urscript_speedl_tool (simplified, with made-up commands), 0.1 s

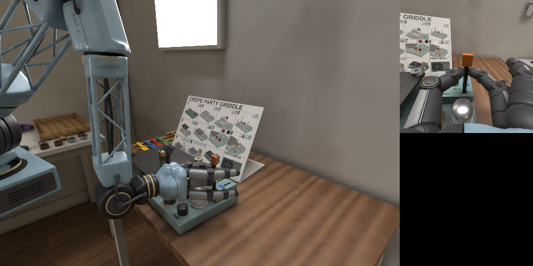R 22 339 608, 84 8 54, 54 -3 -84, 6, tips 0 -16 176, 30 96 176, 0 13 178, -30 95 176. Base. Camera 484, -1 34 94, 100 3 0

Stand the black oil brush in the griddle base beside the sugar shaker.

speedl(in_tool([-0.024, 0.002, 0.004, 0.00, 0.00, 0.00]), a=5)
rq_move(255)
set_thumb([0.000, 0.000, 0.000])
set_index([0.000, 0.024, -0.013])
set_middle([0.000, 0.011, 0.010])
set_ring([0.000, 0.026, -0.012])
set_base([0.000, 0.000, 0.00])
